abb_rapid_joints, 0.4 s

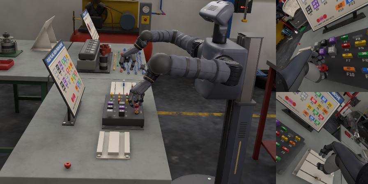R joints 95 78 -85 126 -113 75 -125, 480 -320 983, 0 0 -100, 100 -7 0, 23, tips 14 28 124, 24 66 125, 6 65 125, -10 40 66, -22 39 60. L joints 100 10 -108 114 64 -95 132, 457 6 883, 0 -1 -100, -89 -46 0, 30, tips 15 -24 125, 24 -70 125, 6 -69 125, -10 -41 65, -21 -39 59. Torso joints 628. Base. Camera 657 1616 1554, -12 -93 -35, -99 11 5
T_ROB_R: MoveAbsJ [95.0,78.2,-85.3,126.2,-113.1,74.7,-125.1], vmax, fine, tool0;
T_ROB_R: g_MoveTo 22.9;
T_ROB_R: Set_thumb [14.5,27.9,124.0];
T_ROB_R: Set_index [23.6,66.2,125.5];
T_ROB_R: Set_middle [6.0,65.4,124.8];
T_ROB_R: Set_ring [-9.7,40.1,66.1];
T_ROB_R: Set_little [-21.5,38.8,59.8];
T_ROB_L: MoveAbsJ [99.7,10.4,-108.3,113.6,63.8,-95.0,132.3], vmax, fine, tool0;
T_ROB_L: g_MoveTo 30.4;
T_ROB_L: Set_thumb [15.2,-23.8,124.7];
T_ROB_L: Set_index [24.1,-69.5,125.0];
T_ROB_L: Set_middle [6.4,-69.0,125.1];
T_ROB_L: Set_ring [-9.8,-40.8,65.4];
T_ROB_L: Set_little [-21.0,-39.3,59.2];
Set_torso [627.8];
Set_base [0.0,0.0,0.0];

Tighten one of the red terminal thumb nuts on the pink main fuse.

T_ROB_R: MoveAbsJ [94.9,78.2,-85.5,126.3,-113.3,74.5,-125.0], vmax, fine, tool0;
T_ROB_R: g_MoveTo 22.5;
T_ROB_R: Set_thumb [14.6,27.9,124.0];
T_ROB_R: Set_index [23.6,66.3,125.5];
T_ROB_R: Set_ring [-9.7,40.1,66.2];
T_ROB_R: Set_little [-21.5,38.6,59.0];
T_ROB_L: MoveAbsJ [95.0,1.4,-104.2,94.4,83.8,-110.8,163.3], vmax, fine, tool0;
T_ROB_L: g_MoveTo 16.6;
T_ROB_L: Set_thumb [15.3,-30.9,124.6];
T_ROB_L: Set_index [24.1,-62.7,125.1];
T_ROB_L: Set_middle [6.3,-60.4,125.2];
T_ROB_L: Set_ring [-9.8,-40.8,64.9];
T_ROB_L: Set_little [-21.4,-39.2,58.6];
Set_torso [629.6];
Set_base [-0.2,0.0,0.0];
